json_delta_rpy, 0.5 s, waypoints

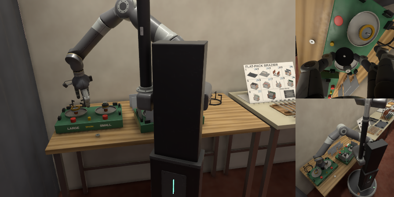R 102 620 171, 17 1 -99, 67 73 12, 49, tips 0 -38 176, 30 95 176, 0 34 178, -30 95 176. Base. Camera -921 -193 656, 87 35 -36, 36 -93 -3

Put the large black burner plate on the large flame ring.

{"arm": {"position": {"x": 15.4, "y": 79.0, "z": -1.9}, "rotation": {"roll": 20.7, "pitch": 24.6, "yaw": 8.7}, "grip": 0.22, "thumb": {"thumb_x": 0.0, "thumb_y": 15.7, "thumb_z": -3.8}, "index": {"index_x": 0.0, "index_y": -0.4, "index_z": 0.2}, "middle": {"middle_x": 0.0, "middle_y": -23.8, "middle_z": -6.9}, "ring": {"ring_x": 0.0, "ring_y": 0.1, "ring_z": -0.3}}}
